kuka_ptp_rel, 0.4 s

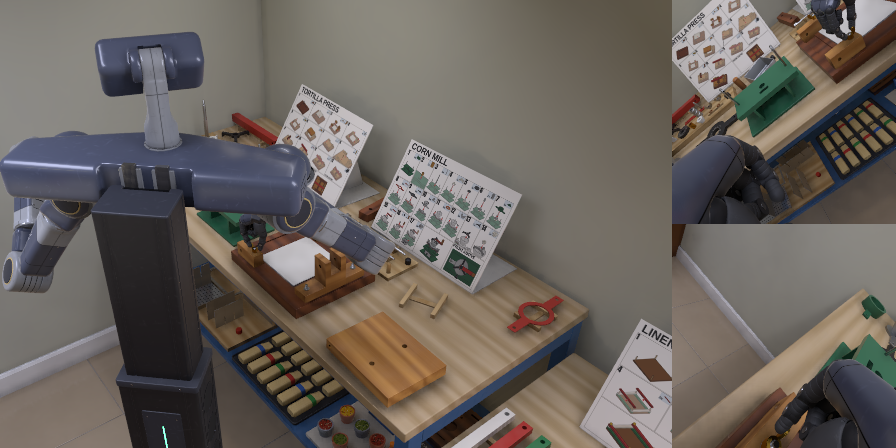R joints 45 48 -88 92 61 -57 -21, 462 -45 92, 0 1 -100, 45 89 1, 8, tips 12 30 124, 15 62 125, 6 44 74, -10 40 66, -22 39 60. L joints 82 39 -48 102 69 -104 -50, 389 367 207, 0 0 -100, -70 71 0, 9, tips 18 -30 107, 18 -64 108, 7 -44 74, -10 -40 66, -21 -39 60. Torso joints 693. Base. Camera -1055 -440 1172, 83 9 -54, 12 -99 1

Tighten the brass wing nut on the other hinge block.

R: PTP_REL {A1 -0.06, A2 0.08, A3 0.09, A4 -0.20, A5 0.65, A6 -0.12, A7 -0.97}
R: GRIP(0.0)
R: SET_thumb({thumb_x 2.0, thumb_y 1.7, thumb_z -0.4})
R: SET_index({index_x 0.0, index_y 0.0, index_z 0.9})
L: PTP_REL {A1 0.08, A2 -0.03, A3 0.02, A4 0.07, A5 0.03, A6 -0.06, A7 -0.03}
L: GRIP(9.3)
